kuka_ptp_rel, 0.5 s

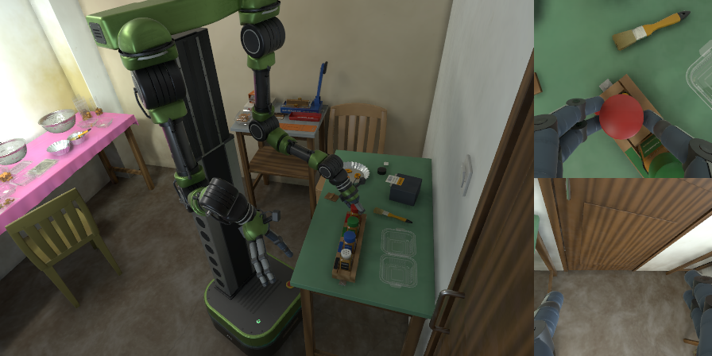R joints 20 0 129 37 -112 51, 525 -299 389, 69 -13 -72, 27 -87 41, 126, tips 0 -75 146, 12 74 147, -12 74 147. L joints -2 -14 98 -5 -43 153, 448 264 108, 9 37 -92, 92 -39 -6, 38, tips 0 27 145, 12 -28 146, -12 -27 147. Torso joints 804. Base. Camera 919 -687 1091, -57 56 -61, 76 64 -11

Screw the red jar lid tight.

L: PTP_REL {A1 15.30, A2 -0.54, A3 0.32, A4 37.15, A5 -22.12, A6 -67.56}
L: GRIP(20.8)
L: SET_thumb({thumb_x 0.0, thumb_y -8.7, thumb_z -3.5})
L: SET_index({index_x 0.0, index_y 7.2, index_z -2.5})
L: SET_middle({middle_x 0.0, middle_y 7.3, middle_z -2.4})
